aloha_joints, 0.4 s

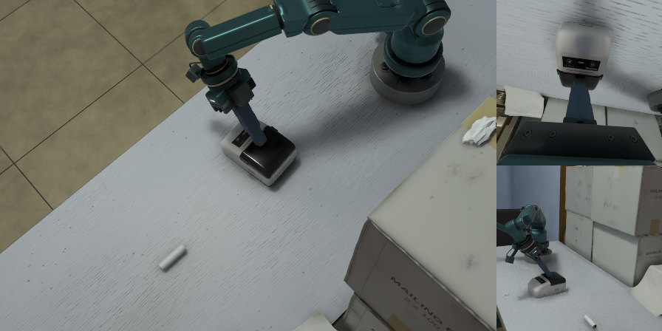R joints 26 63 35 30 98 -123, 347 -80 824, -1 56 -83, -99 -10 -6, 0. Camera 654 312 1771, -24 -35 -91, -73 68 -7
[0.455, 1.094, 0.603, 0.526, 1.713, -2.141, 0.00]

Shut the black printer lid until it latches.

[0.463, 1.125, 0.453, 0.515, 1.774, -2.135, 0.00]
